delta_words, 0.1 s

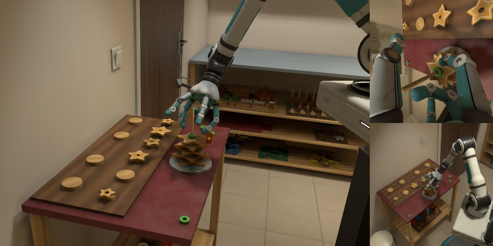R 40 430 1019, -35 77 -53, 83 52 21, 86, tips 0 -93 146, 37 -12 146, -12 -17 93, -23 31 146, -86 -28 147. Base. Camera 566, 1 38 92, 100 -4 0

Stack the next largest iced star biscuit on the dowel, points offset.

R left 8 up 18 away 17 cw 2 close 1i499500500m500500500r500500500l500500500
